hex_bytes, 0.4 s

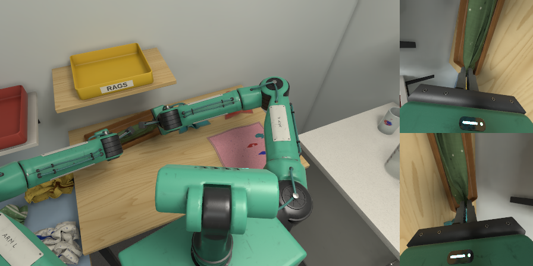R -183 802 792, -41 66 63, -36 -75 56, 5. L -372 804 665, -41 68 61, 37 74 -56, 4. Base. Camera 921, 0 74 67, 100 -1 0

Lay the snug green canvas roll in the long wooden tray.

7F29159BA7E47D282CFFF8106C59D582183883AFFF800800800
